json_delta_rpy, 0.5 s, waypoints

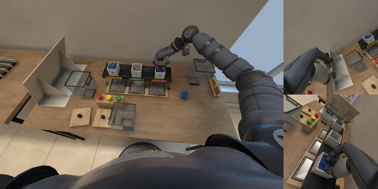R 568 -201 947, -6 1 -100, 32 95 -1, 16, tips 15 32 124, 24 60 125, 6 65 126, -10 41 61, -21 38 58. L 399 409 1177, 25 -4 -97, -95 16 -25, 16, tips 15 -31 124, 24 -62 125, 7 -62 125, -9 -40 66, -21 -39 60. Base. Camera 118 -11 1406, 52 -8 -85, -16 -99 0

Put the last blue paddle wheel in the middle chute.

{"right": {"position": {"x": 0.3, "y": -0.2, "z": 32.4}, "rotation": {"roll": 0.0, "pitch": -0.1, "yaw": 0.0}, "grip": 0.14, "thumb": {"thumb_x": -0.1, "thumb_y": 0.6, "thumb_z": 0.5}, "index": {"index_x": -0.1, "index_y": 0.4, "index_z": 0.0}, "middle": {"middle_x": 0.5, "middle_y": -4.0, "middle_z": -0.1}, "ring": {"ring_x": 0.0, "ring_y": 0.0, "ring_z": 3.5}, "little": {"little_x": 0.4, "little_y": 0.1, "little_z": 0.3}}, "left": {"position": {"x": 0.1, "y": 0.4, "z": -0.1}, "thumb": {"thumb_x": -0.5, "thumb_y": 0.7, "thumb_z": -0.1}, "index": {"index_x": 0.2, "index_y": 0.1, "index_z": 0.0}, "middle": {"middle_x": 0.0, "middle_y": -0.7, "middle_z": 0.1}, "ring": {"ring_x": 0.0, "ring_y": 0.0, "ring_z": 0.1}, "little": {"little_x": 0.4, "little_y": -0.1, "little_z": -0.6}}, "base": {"forward": -0.1, "left": 0.0, "turn_left": 0.0}}
